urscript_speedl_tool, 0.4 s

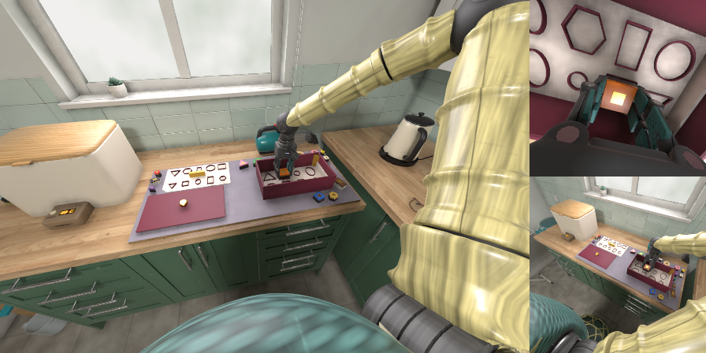R 85 532 625, 0 100 0, -98 0 -21, 45. Base. Head -20 42. Camera 582, 0 67 74, 100 0 0

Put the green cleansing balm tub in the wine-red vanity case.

speedl(in_tool([0.000, -0.002, -0.001, 0.00, 0.00, 0.00]), a=5)
rq_move(118)
set_base([0.000, 0.000, 0.000])
set_head([0.00, 0.00])
